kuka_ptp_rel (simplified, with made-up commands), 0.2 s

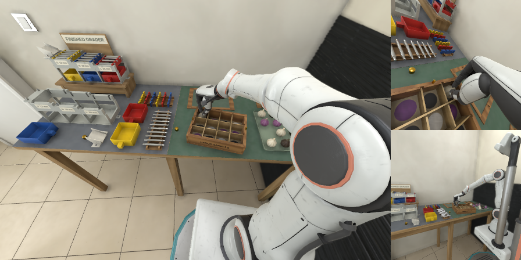R joints -14 3 116 32 32 -64, 590 220 78, 7 6 -100, 77 64 9, 0, tips 22 52 176, 23 79 178, 9 64 89, -15 61 80, -31 60 72. Torso joints 373. Base. Camera 17 169 614, 63 10 -77, 16 -99 0

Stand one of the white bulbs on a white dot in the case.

PTP_REL {A1 0.05, A2 0.88, A3 0.75, A4 2.61, A5 -1.39, A6 -2.17}
SET_index({index_x 0.0, index_y 1.4, index_z 0.5})
